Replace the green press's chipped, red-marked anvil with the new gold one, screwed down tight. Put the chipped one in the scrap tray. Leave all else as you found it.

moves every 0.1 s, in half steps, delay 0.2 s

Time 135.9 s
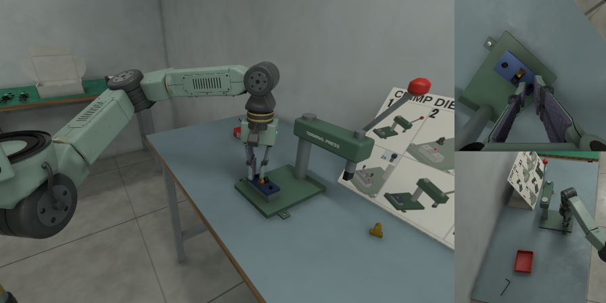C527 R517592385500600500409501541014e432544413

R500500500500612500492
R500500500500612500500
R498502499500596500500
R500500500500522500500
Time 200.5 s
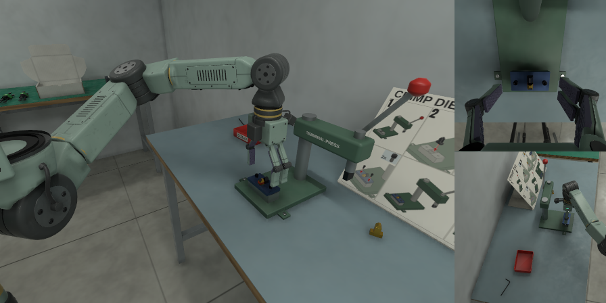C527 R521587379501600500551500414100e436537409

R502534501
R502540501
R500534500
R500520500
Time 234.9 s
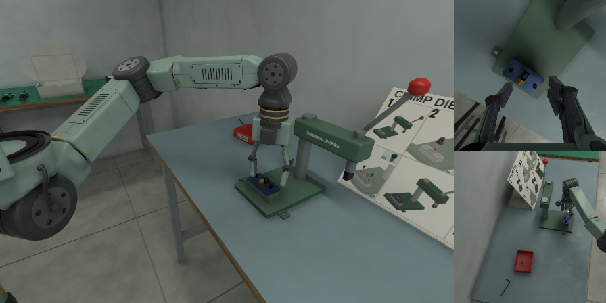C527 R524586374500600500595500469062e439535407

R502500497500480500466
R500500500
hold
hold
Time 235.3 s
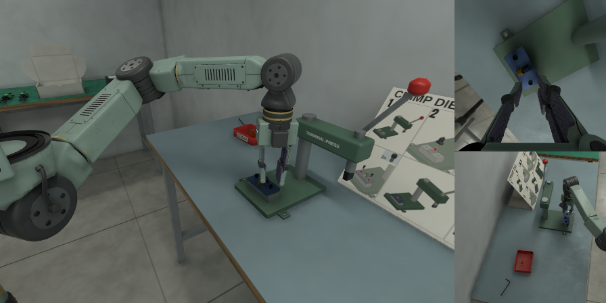C527 R525586372500600500600500502025e442535406

hold
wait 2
R500512500
R500522500
R500526500
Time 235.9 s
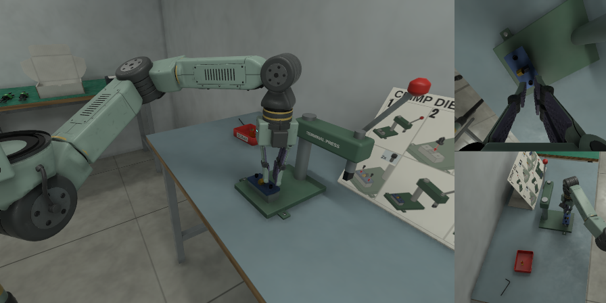C527 R524586372500600500600500502014e441535406

R500522500
R500514500
hold
hold
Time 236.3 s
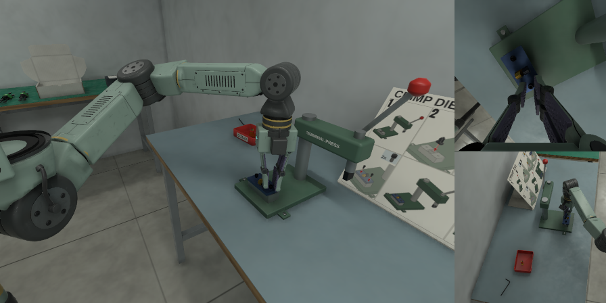C527 R525591372500600500600500502014e442536407

R500500500500500500492
hold
hold
hold
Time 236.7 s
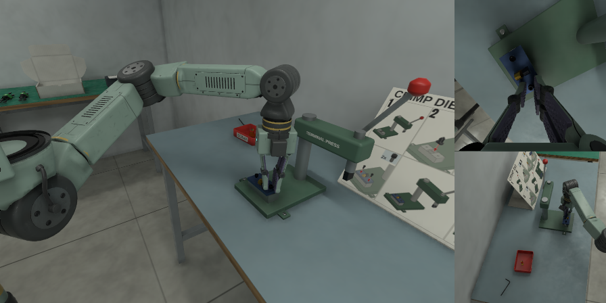C527 R525591372500600500600500502013e442537407

hold
hold
R500500500498546499500
R500500500498588499500
R500502500500602500500
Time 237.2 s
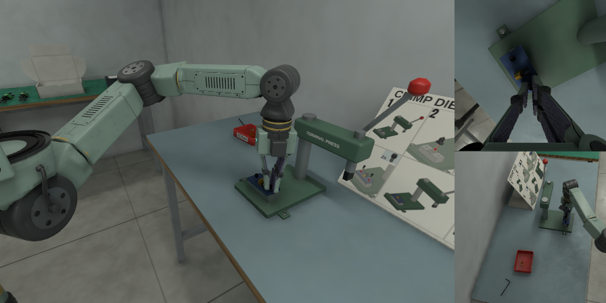C527 R524591372500600500600500502007e442537407

R500502500500596500500
R502502501500596500500
R502502501500598500500
R502502501500594500500
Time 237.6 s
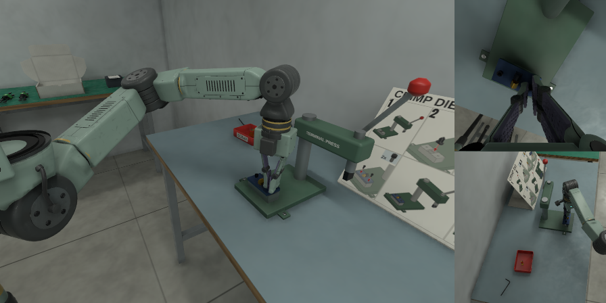C527 R524591373500600500579500439007e443542409

R502502501500594500500
R500502500498594499500e500510503
R500502500498594499500e497498500
R501502498500596500500
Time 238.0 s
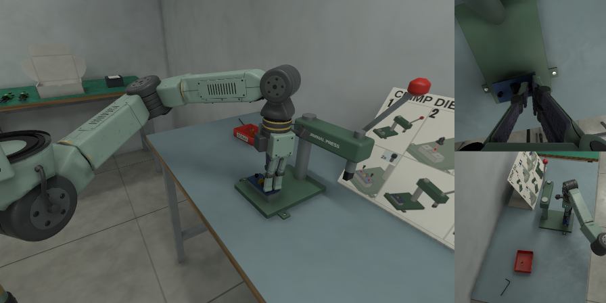C527 R525591373500600500520500402007e444547410

R501502498500594500500
R501502498500594500500e498494499
R501502498500580500507
R500502500500510500500
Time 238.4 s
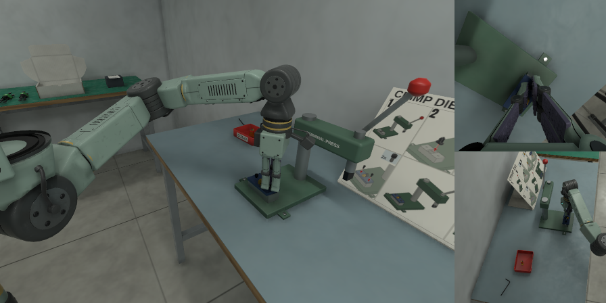C527 R525592373500600500452500413007e444548410

R500502500500432500500
R499500502500394500500
R497498500500386500500
R499498502500388500500
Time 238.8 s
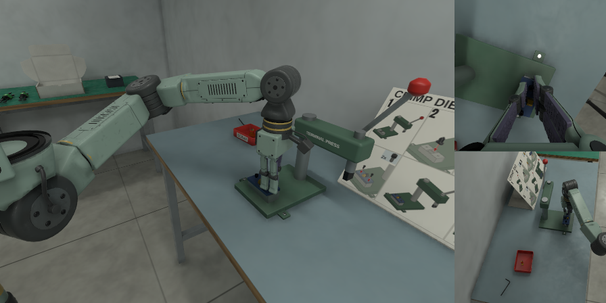C527 R525592373500600500443500418014e444545409

R500498500500388500500
R498500499500388500500e493482495
R498500499500388500500e496494499
R500500500500390500500e498496499
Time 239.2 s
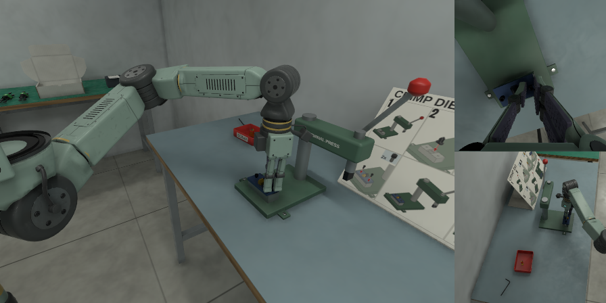C527 R525592373500600500524500403014e442538408

R501498498500388500500e502504501
R501498498500386500500
R500500500500388500493e499502502
R500500500500386500500e499502502
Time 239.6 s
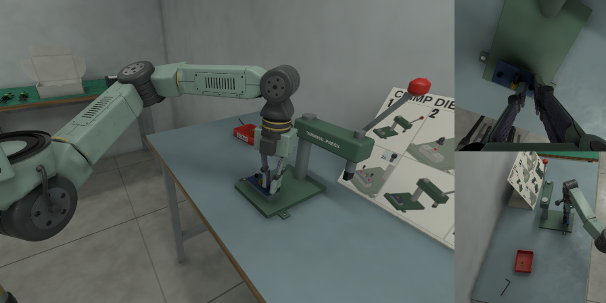C527 R525591373500600500588500453014e442538408

R500502500500402500500
R500500500500478500500
R500500500500564500500
R500500500500606500497
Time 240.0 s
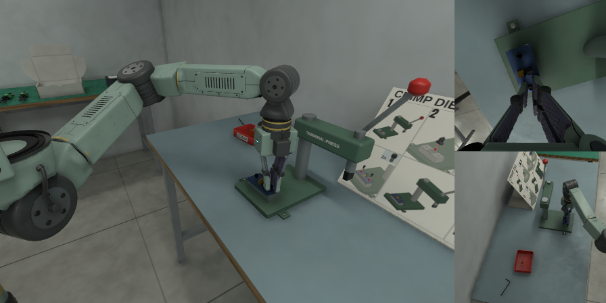C527 R524592372500600500595500530007e441536407

R500500500500614500500e509540511
R500500500500614500500
R502500501500612500500
R502500501500614500500
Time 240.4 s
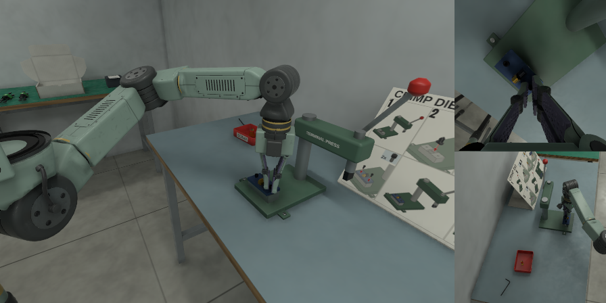C527 R524592373500600500595500468007e442542409

R502498501498612499500
R502498501498612499500e500502500
R502498501500614500500
R501498498500614500500
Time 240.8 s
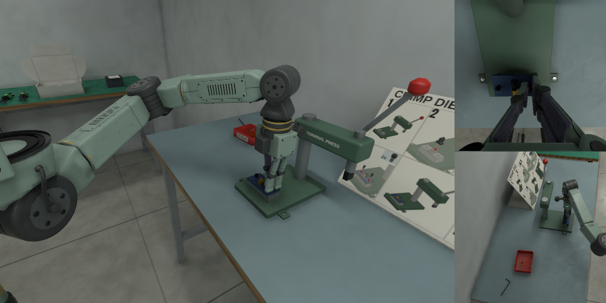C527 R525592373500600500541500409006e444548410

R501498498500614500500e498492499
R501498498500612500500
R501498498500604500500
R500498500498566499500
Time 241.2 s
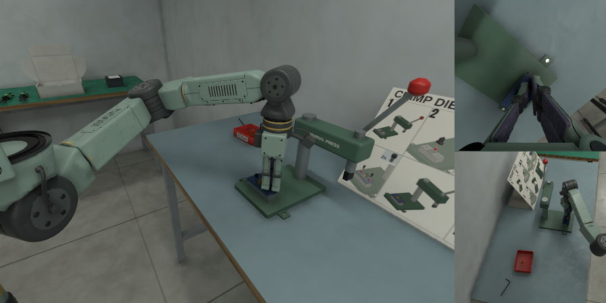C527 R525592373500600500459500409006e444547410

R500498500498524499500
hold
hold
hold
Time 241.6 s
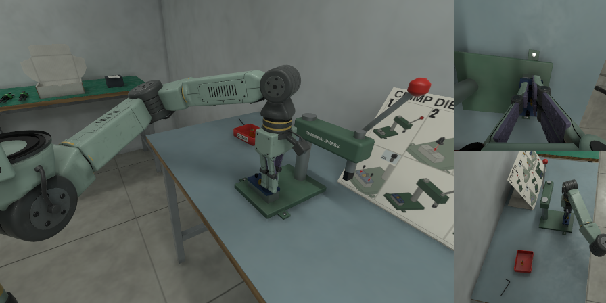C527 R525592373500600499420500440006e445549410

hold
hold
R501496498
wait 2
R500496500500454500508
R500496500500408500500
R498498499500388500500
R497500500500388500500
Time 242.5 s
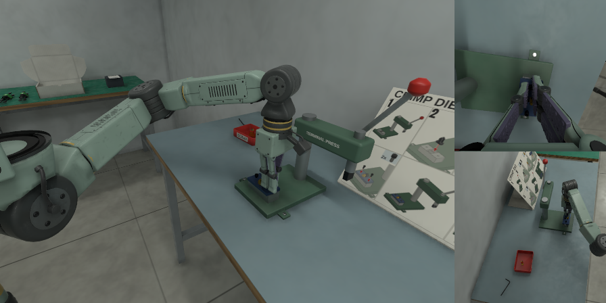C527 R525591373500600499428499431009e445548410

R497500500500386500500
R500500500500388500500
R500500500500388500500
R500500500500388500500e496482495
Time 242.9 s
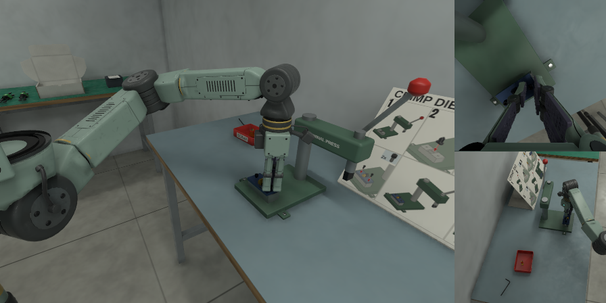C527 R525591373500600500503500400014e442542409

R498500499500388500500e498496499
R498500499500386500500e498496499
R498500499500386500500e502504501
R501500498500386500492
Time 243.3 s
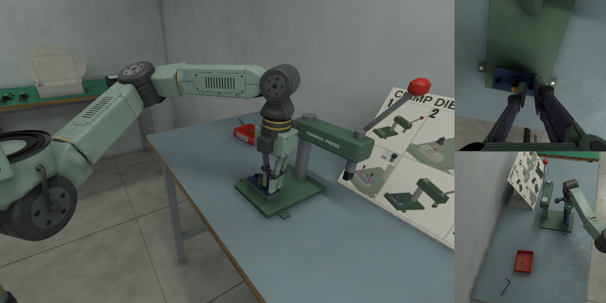C527 R525591372500600500576500435014e442537408

R501500498500388500500e502506501
R500498500500402500500
R500500500498480499500e502512504
R500502500500564500500
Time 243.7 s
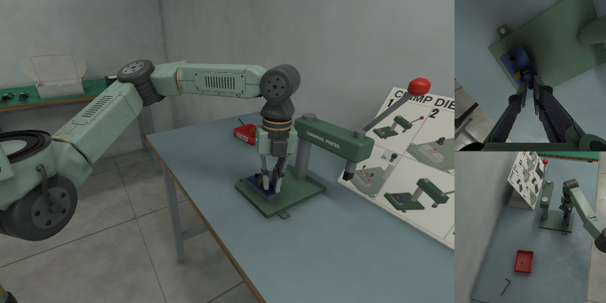C527 R525591372500600500599500514009e442537407

R500502500500604500500
R500502500500614500497e507520505
R502502501500614500500
R502502501500614500500
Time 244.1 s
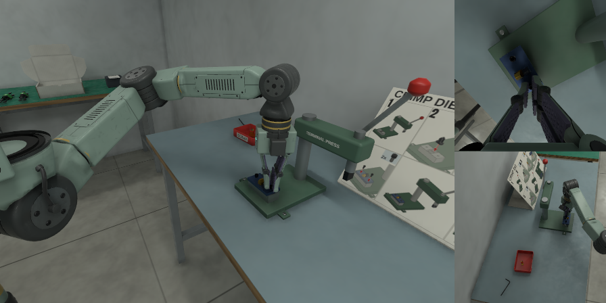C527 R524591372500600500599500490006e442541409

R502502501500612500500
R503502500500614500500
R503502500500612500500e506516502
R503502500500614500500e502506501
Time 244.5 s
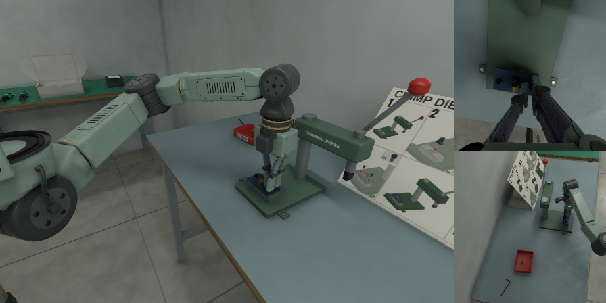C527 R524591373500600500559500419005e443546410

R501502498500614500500e498492499
R501502498500614500500
R501502498499614502500e506506499
R501502498499596502508e497490498
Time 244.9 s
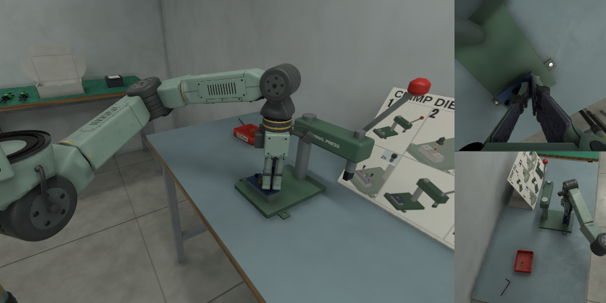C527 R525591373500600500479500402005e444547410

R501502498498522499500
R500502500500438500500
R499502502500396500500
R497498500500388500500
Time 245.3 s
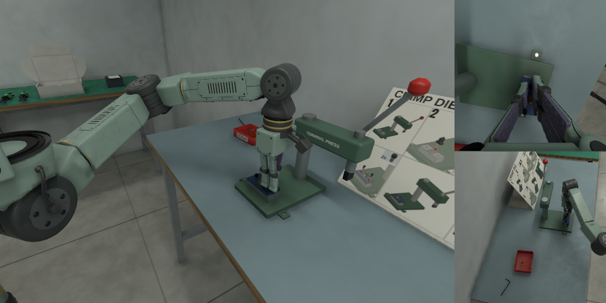C527 R525591373500600500430500428011e444545409

R497500500500386500500
R500500500500386500500
R500500500500388500500e498492499
R498498499500386500500
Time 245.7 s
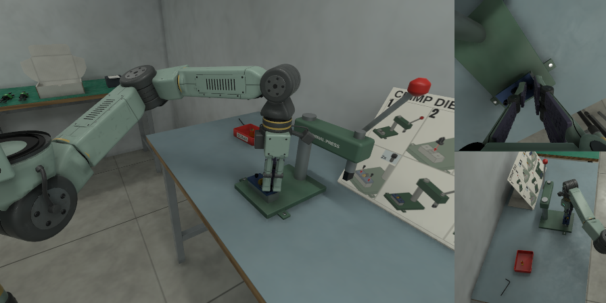C527 R525591373500600500503500400014e442539408

R498500499500390500500e500508503
R500500500500388500500
R501502498498388499500e502506501
R501498498500388500492e500506503
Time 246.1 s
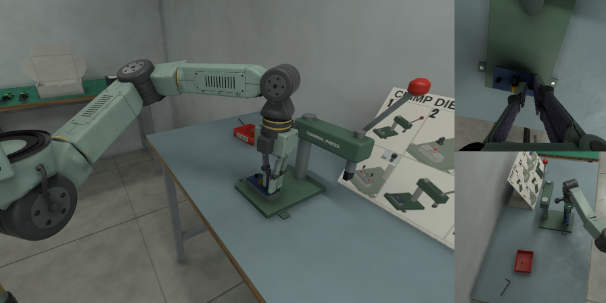C527 R524591372500600500576500435014e442537407

R500500500500386500500
R500500500500396500500e500500500
R498500499500434500500e504516505
hold
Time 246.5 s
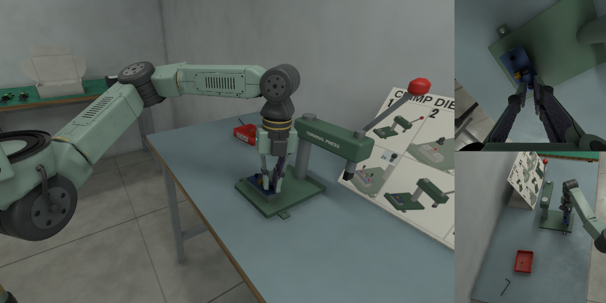C527 R525591372500600500599500514011e441536407

hold
hold
hold
hold
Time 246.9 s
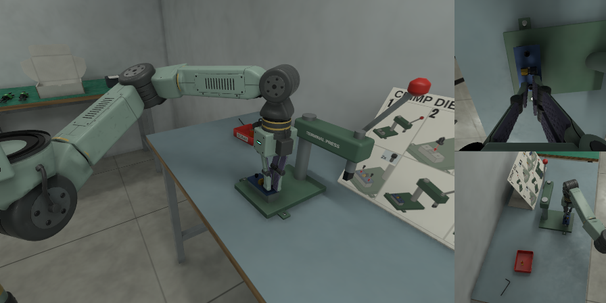C527 R524591372500600500591500541007e442538408

R500500500500546500500
R500500500500592500500
R500500500500610500500
R500500500500612500500
R500500500500612500500e510534507
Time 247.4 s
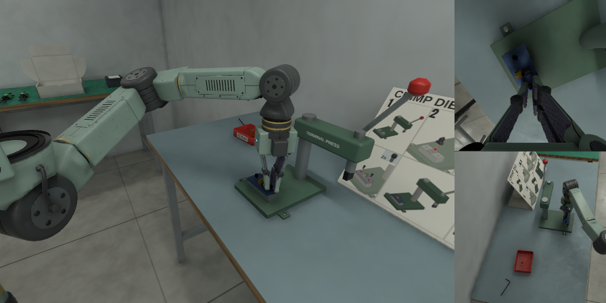C527 R524591372500600500600500499007e442541409

R500500500500614500500
R500500500500614500500e503504500
R502498501500612500500
R502498501500612500500
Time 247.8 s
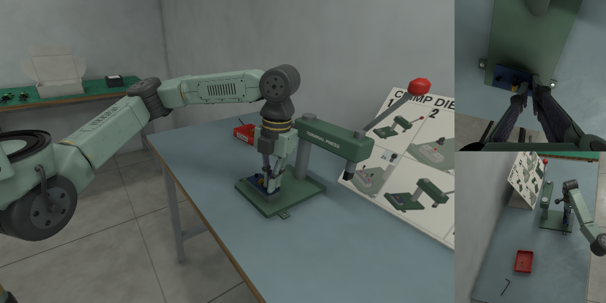C527 R525591373500600500566500425007e444547410

R503498500500614500500e498494499
R501498498500612500500e497486498
R501498498500612500500
R501498498500612500500e503502500
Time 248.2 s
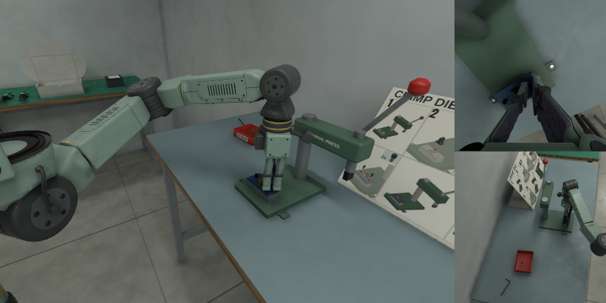C527 R525591373500600500489500401007e444547410

R501498498500598500507e500490497
R501498498500520500500
R500498500498436499500
R499500502500394500500
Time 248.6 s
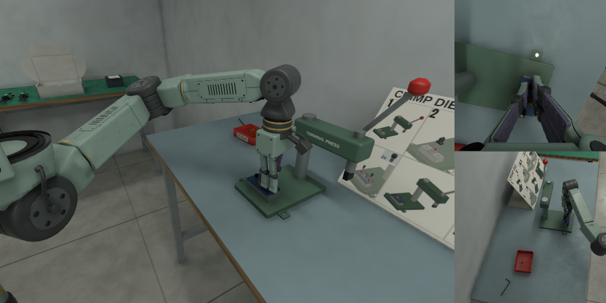C527 R525591372500600500427500432009e444547410

R499500502499388502500
R499500502500386500500
R497500500500388500500
R498500499500386500500e496492499
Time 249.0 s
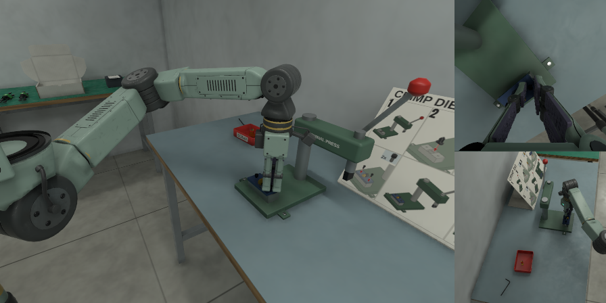C527 R525591373500600500492500400014e443541408

R498500499500388500500
R500502500500390500500e497492498
R500500500500386500500e499504502
R501500498500388500500
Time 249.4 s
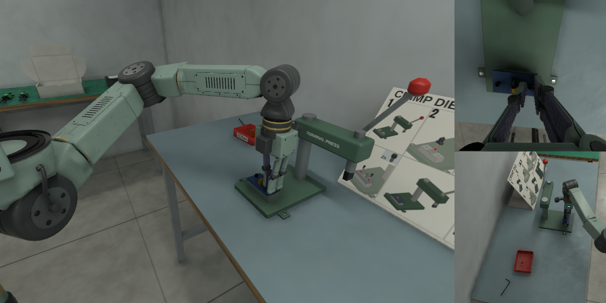C527 R525591373500600500569500428014e442537407

R501500498500386500492e502504501
R498498499500386500500e502504501
R500500500500402500500
R499500502500482500500
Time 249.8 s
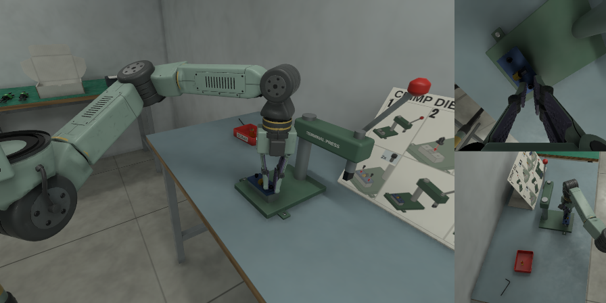C527 R525591372500600500600500503010e442537407

R499500502500564500500
R499500502500604500497
R500500500500612500500
R500500500500614500500
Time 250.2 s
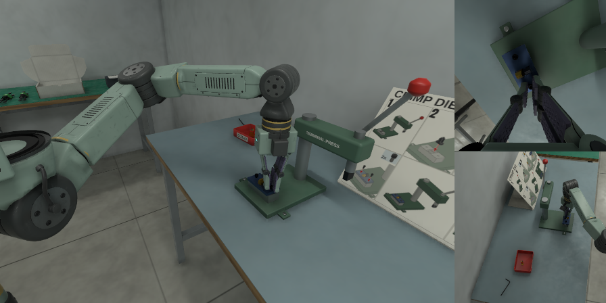C527 R524591372500600500600500500007e441538408

R500500500500612500500e509536509
R502500501500612500500
R502500501500612500500
R502500501500614500500e500502500
